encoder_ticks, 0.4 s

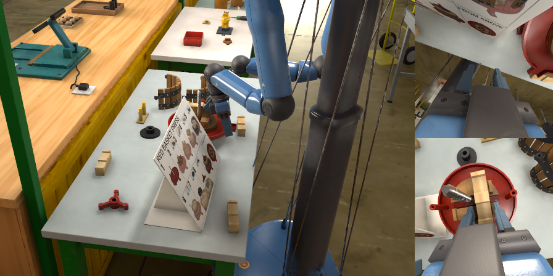R joints -45 -1 94 0 -60 0, 413 115 899, 39 39 -84, 71 -71 0, 46. L joints -1 -29 123 9 -108 56, 199 183 907, -25 -14 -96, 79 -60 -12, 45. Torso joints 805. Base. Camera -896 1124 1761, 67 -52 -53, -60 -80 3
1539,2033,3122,2050,1366,2045,46,2042,1714,3452,2146,816,2681,45,805,0,0,2048

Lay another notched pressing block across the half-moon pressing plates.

1575,1977,3257,2114,1282,1929,46,2113,1776,3499,2152,808,2582,45,805,0,0,2048
